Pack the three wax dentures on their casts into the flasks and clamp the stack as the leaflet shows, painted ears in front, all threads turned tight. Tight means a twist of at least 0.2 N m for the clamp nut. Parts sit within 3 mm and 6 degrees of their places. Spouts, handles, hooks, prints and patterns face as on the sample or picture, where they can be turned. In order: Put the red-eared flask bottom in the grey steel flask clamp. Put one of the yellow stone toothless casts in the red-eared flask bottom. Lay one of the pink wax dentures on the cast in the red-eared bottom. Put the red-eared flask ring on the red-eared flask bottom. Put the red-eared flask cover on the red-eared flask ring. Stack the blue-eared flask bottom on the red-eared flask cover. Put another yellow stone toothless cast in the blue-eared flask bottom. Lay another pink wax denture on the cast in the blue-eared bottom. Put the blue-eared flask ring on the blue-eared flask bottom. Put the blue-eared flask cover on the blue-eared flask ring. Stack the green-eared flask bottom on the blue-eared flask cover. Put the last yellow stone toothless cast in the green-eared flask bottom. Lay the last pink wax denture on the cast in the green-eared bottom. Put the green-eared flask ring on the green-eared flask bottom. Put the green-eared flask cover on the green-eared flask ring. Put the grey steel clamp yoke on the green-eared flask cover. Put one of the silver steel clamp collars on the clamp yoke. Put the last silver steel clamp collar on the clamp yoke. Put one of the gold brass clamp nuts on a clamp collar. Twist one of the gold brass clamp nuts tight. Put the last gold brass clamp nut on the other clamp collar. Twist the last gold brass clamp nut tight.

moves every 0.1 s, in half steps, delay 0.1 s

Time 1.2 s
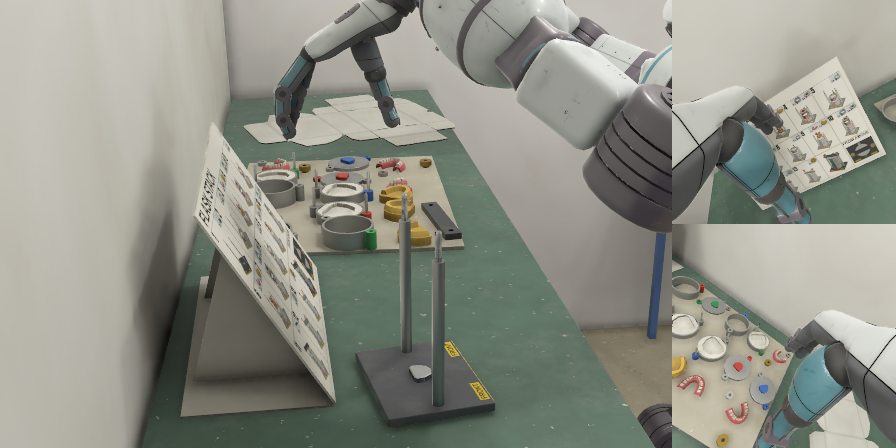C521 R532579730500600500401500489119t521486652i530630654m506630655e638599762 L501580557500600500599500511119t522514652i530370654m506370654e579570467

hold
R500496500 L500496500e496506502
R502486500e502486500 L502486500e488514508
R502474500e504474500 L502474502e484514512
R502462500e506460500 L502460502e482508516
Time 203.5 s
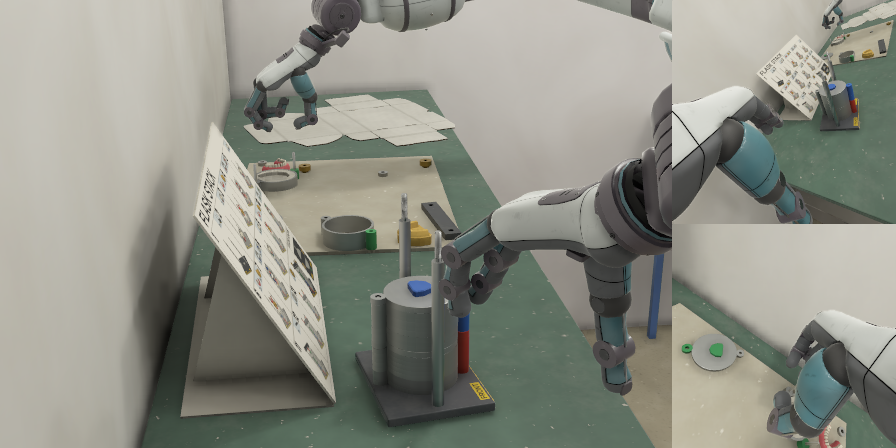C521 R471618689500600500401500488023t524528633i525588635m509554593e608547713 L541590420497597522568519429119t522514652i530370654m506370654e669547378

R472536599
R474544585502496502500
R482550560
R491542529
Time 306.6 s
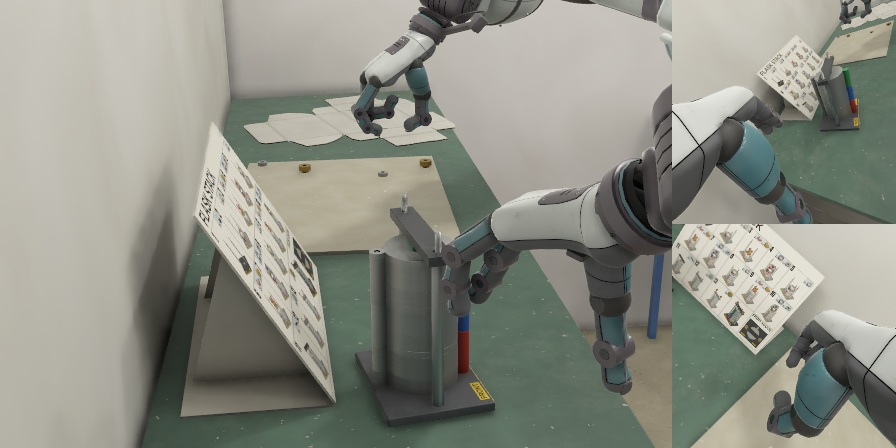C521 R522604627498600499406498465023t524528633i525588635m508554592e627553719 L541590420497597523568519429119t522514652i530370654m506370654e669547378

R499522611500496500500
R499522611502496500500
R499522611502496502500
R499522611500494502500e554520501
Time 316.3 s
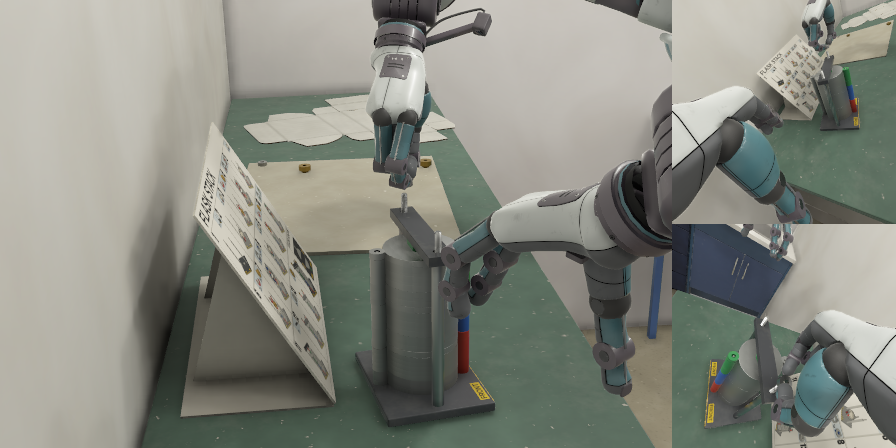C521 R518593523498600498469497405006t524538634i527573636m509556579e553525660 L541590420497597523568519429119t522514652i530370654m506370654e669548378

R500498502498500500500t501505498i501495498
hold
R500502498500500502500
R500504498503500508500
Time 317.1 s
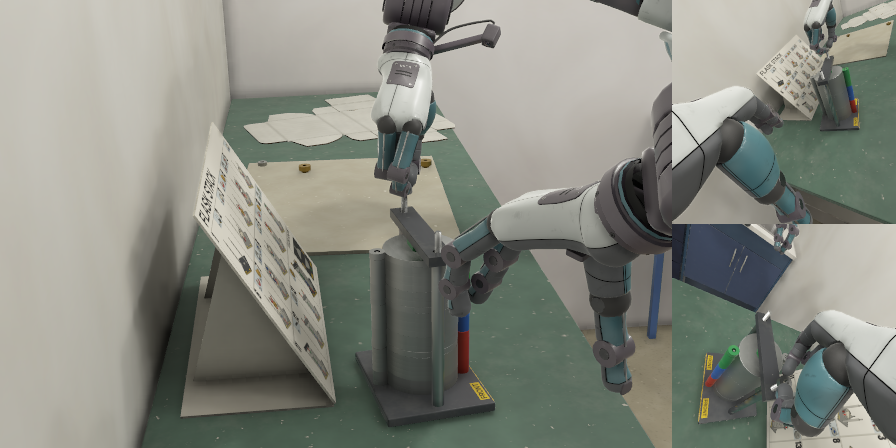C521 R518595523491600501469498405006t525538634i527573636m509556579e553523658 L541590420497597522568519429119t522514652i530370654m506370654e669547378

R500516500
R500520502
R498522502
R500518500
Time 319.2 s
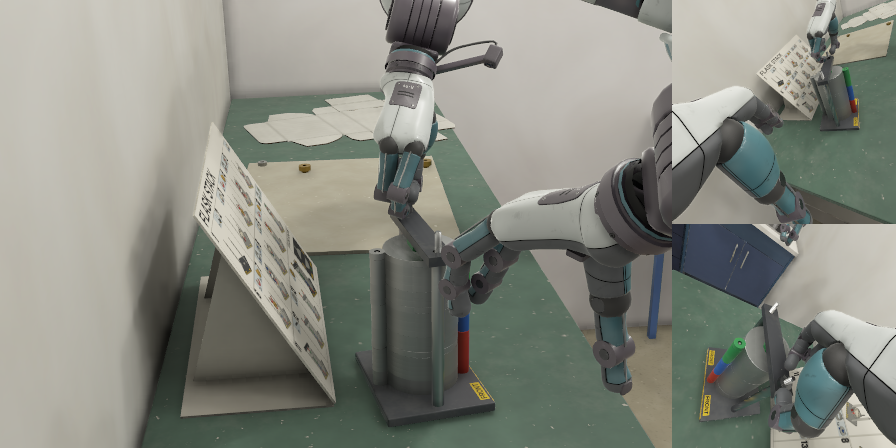C521 R518601523490600502469498405016t524532634i526583636m509554590e552525657 L541590420497597523568519429119t522514652i530370654m506370654e669547378

R500498500t500501500m500500502
R500488502
R499476506
R494456521e518478518
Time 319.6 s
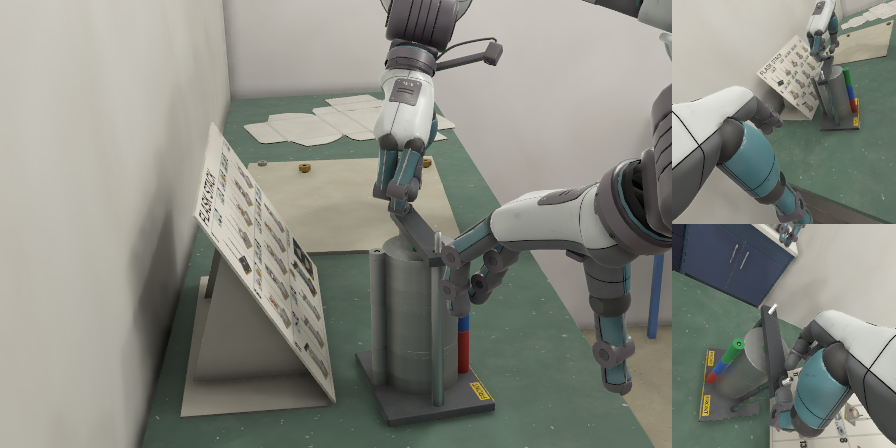C521 R518599523490599501469498405015t524533633i526583636m509554593e552524657 L541590420497597523568519429119t522514652i530370654m506370654e669547378

R488442539
R481448568500502500500
R475470593500506500500e545508572
R470490605500508500500e550516576
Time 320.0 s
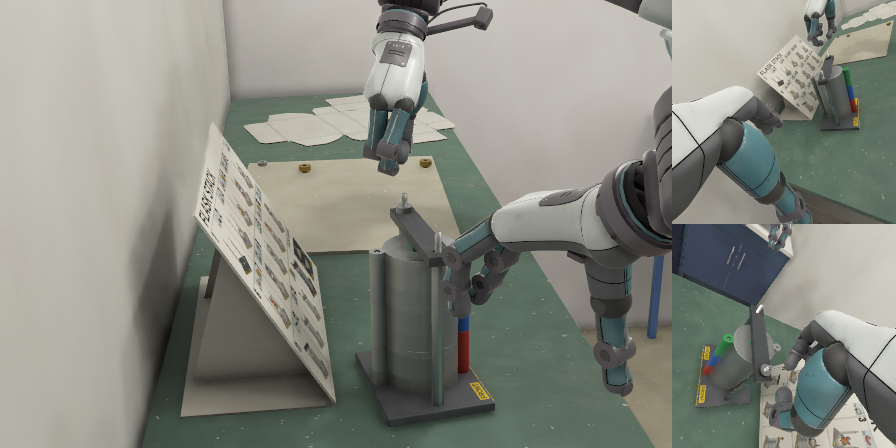C521 R515589534490599502468498405015t524533633i526583636m509554593e558522665 L542590420497597523568519429119t522514652i530370654m506370654e669547378

R468498606500510500500e552520575
R468506606500512498500e553524573
R468506606500516500500e555522567
R470512605500520500500e557524565
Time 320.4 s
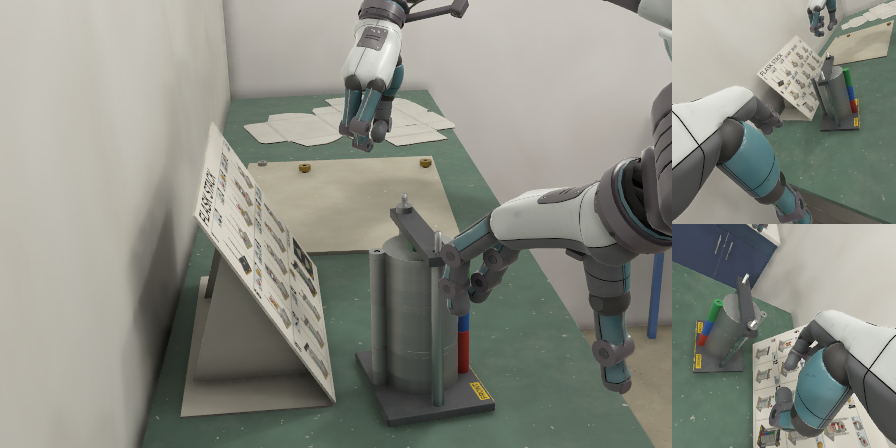C521 R509589557490600501460497408015t524533633i526583636m509554593e569526681 L541590420497597523568519429119t522514652i530370654m506370654e669547378

R470512603500522500500e554520555
R470516603500522500500e556522555
R470516603500522500500e555522551
R470518603500524500500e555522547
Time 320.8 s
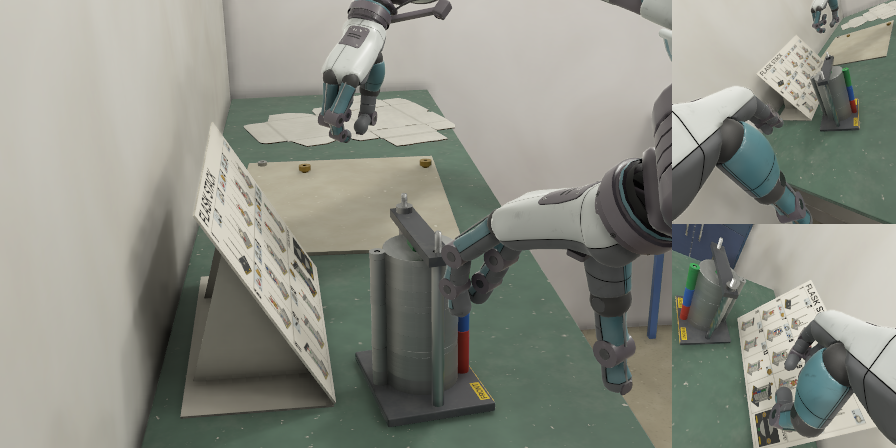C521 R502592579490600502447496416015t524533633i526583636m509554593e581531694 L541590420497597523568519429119t522514652i530370654m506370654e669548378

R468520604500524500500e552526543
R468520604500524500500e550528539
R470518603500524500500e550522535
R470520603500524500500e547520532
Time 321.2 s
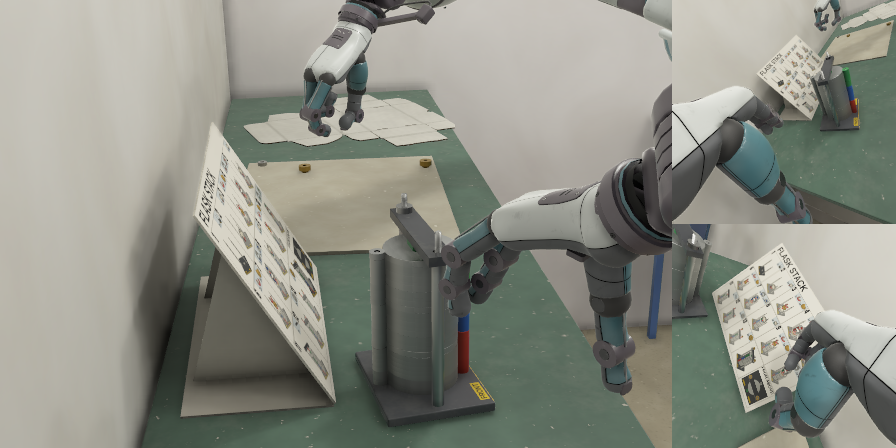C521 R496596602491600503433496426015t524533633i526583636m509554593e592537703 L541590420497597523568519429119t522514652i530370654m506370654e669548378

R470520605500524500500e545520528
R470518603500524502500e541520524
R470518603500524500500e538520522
R468518604500524500500e532516517
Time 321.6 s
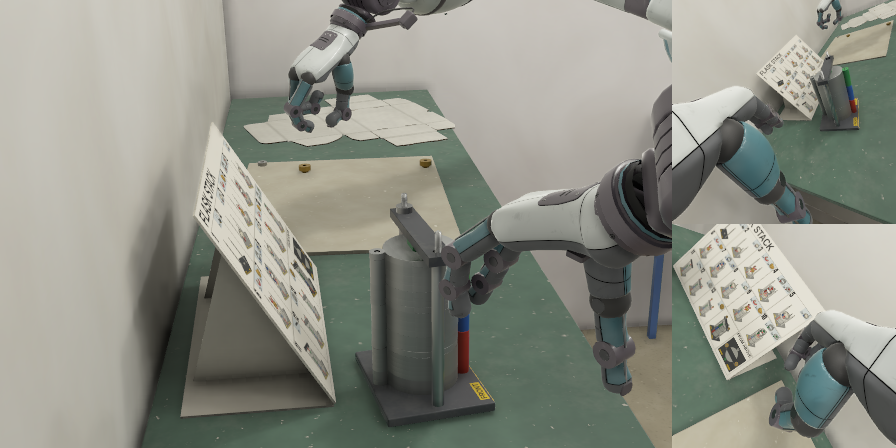C521 R490600624491600503421495439015t524533633i526583636m509554593e602541709 L541590420497597523568519429119t522514652i530370654m506370654e669548378

R470524605500524500500e530516515
R468518604498524500500
R470516603498524500500
R470520603500524500500
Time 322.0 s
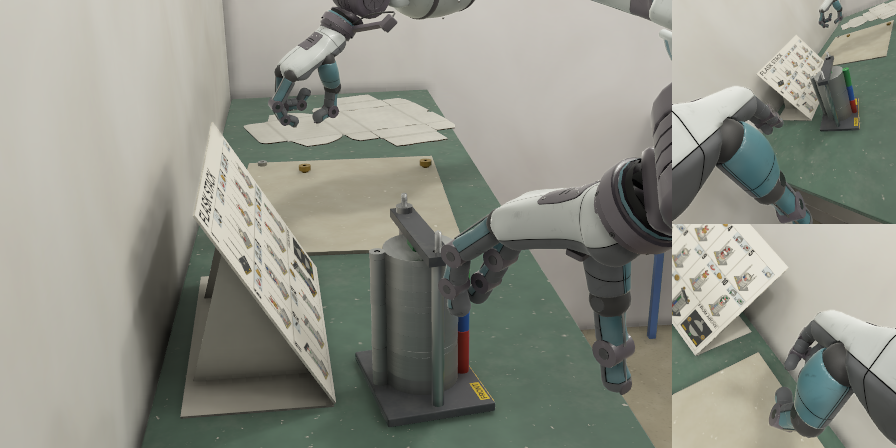C521 R483604646493600503411495454015t524533633i526583636m509554593e608545713 L541590420497597523568519429119t522514652i530370654m506370654e669547378

R470518603500524500500
R468520604500522500500e510506503
R468520606500522500500e510504503
R468518604500524502500e500502500
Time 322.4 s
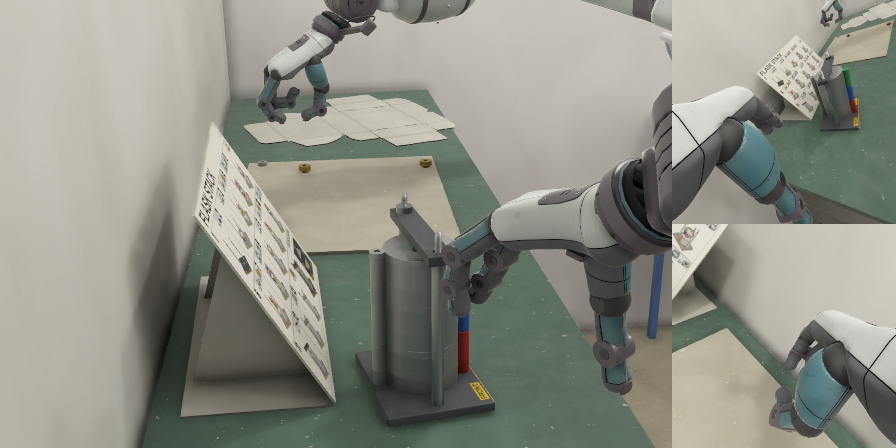C521 R477608669494600503405495470015t524533633i526583636m509554593e611548714 L541590420497597523568519429119t522514652i530370654m506370654e669547378

R470518603500524500500e500504500
R470516603500524500500e494502499
R470518603498524500500e489502495
R468518604498524500500
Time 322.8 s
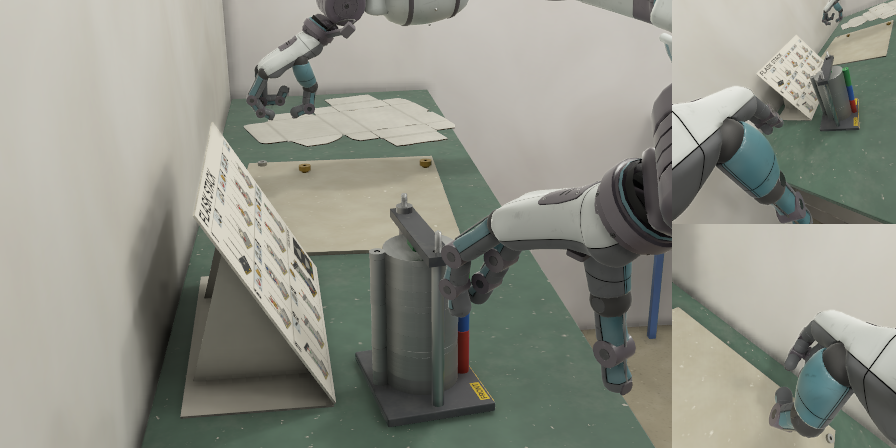C521 R471612691495600502401495487015t524533633i526583636m509554593e611548714 L541590420497597522568519429119t522514652i530370654m506370654e669548378

R468518604500524500500
R468520604500522500500
R468518604500520500500e471500487
R470520603500518500500e464502483
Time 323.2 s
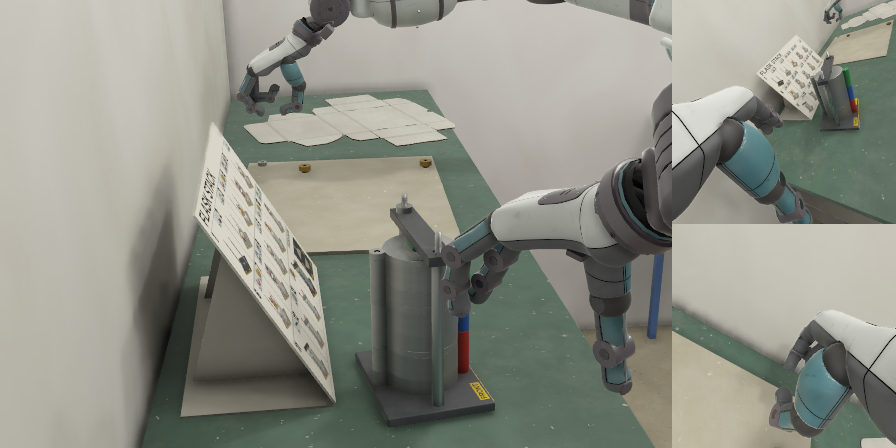C521 R464616713496600501400496504015t524533633i526583636m509554593e606549713 L541590420497597522568519429119t522514652i530370654m506370654e669548378

R468518604502516500500e456506478
R468524604502514500500e447510473
R468528600500510502500
R472544587502508500500
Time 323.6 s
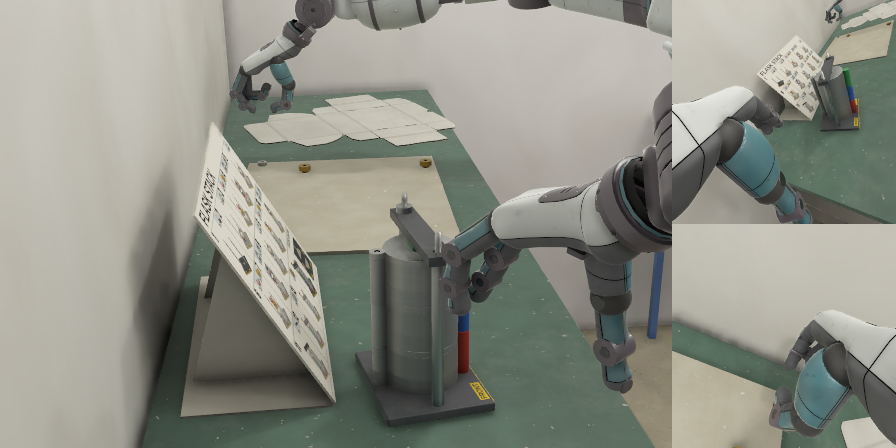C521 R458620735497600501401497515015t524533633i526583636m509554593e597551708 L542590420497597522568519429119t522514652i530370654m506370654e669547378

R477548569
R486542538502502502500
R495534515
R500518502
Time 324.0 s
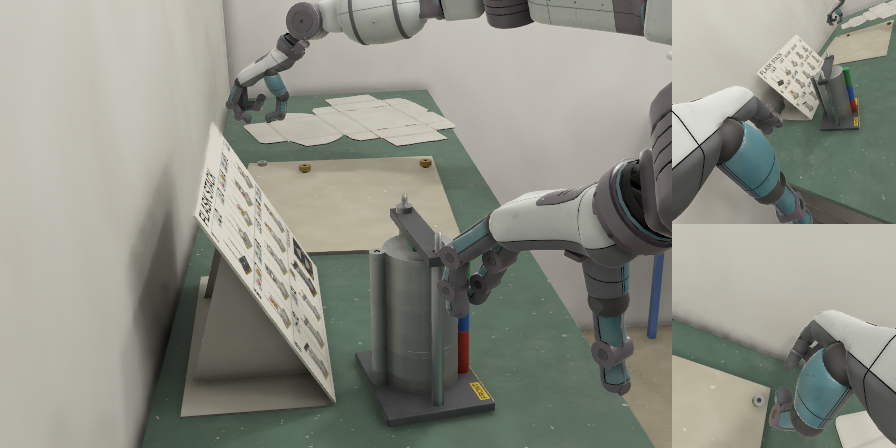C521 R455630747497600501402497518015t524533633i526583636m509554593e585558701 L541590420497597522568519429119t522514652i530370654m506370654e669547378

hold
hold
hold
hold
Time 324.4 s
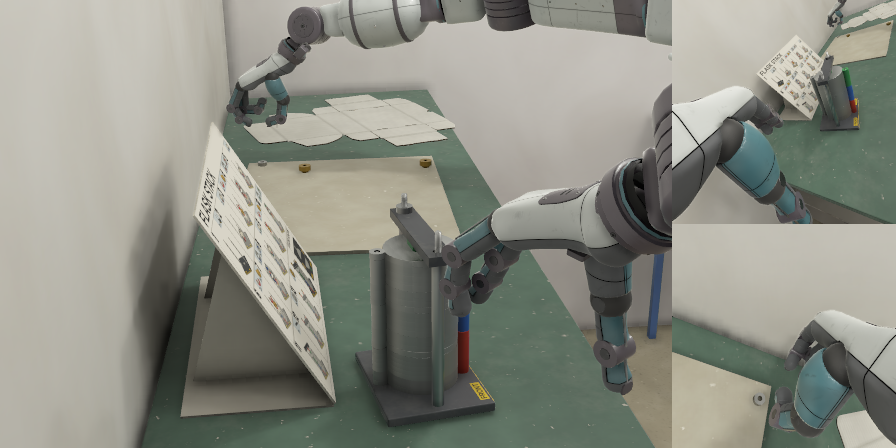C521 R455631748496600501402496518015t524533633i526583636m509554593e585559701 L542590420497597523568519429119t522514652i530370654m506370654e669547378

hold
R500510500
R500526498
R500552498
